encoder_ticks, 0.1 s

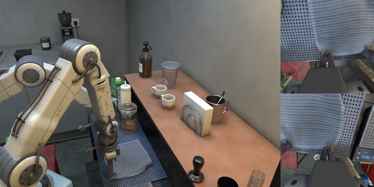R joints 13 38 134 1 9 29, 577 -250 875, -1 0 -100, -67 -74 0, 4. L joints -41 57 82 0 41 -2, 667 -150 875, -1 0 -100, -67 -74 0, 4. Torso joints 763. Camera 31 -668 1619, 78 40 -48, 46 -89 0
2191,2477,3573,2059,2146,2373,4,1585,2694,2981,2053,2519,2028,4,763

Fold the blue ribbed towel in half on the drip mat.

2191,2476,3573,2050,2146,2383,6,1585,2693,2982,2051,2516,2028,6,763
